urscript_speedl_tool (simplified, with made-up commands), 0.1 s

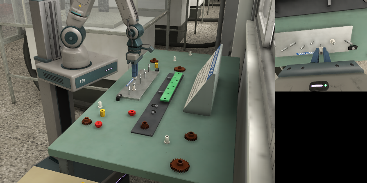R -16 552 1363, -1 100 0, -33 0 -94, 13. Base. Camera 632, 0 43 90, 100 0 0

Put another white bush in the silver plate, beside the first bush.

speedl(in_tool([-0.001, -0.004, 0.004, 0.00, 0.00, 0.00]), a=5)
rq_move(255)
set_base([0.000, 0.000, 0.00])
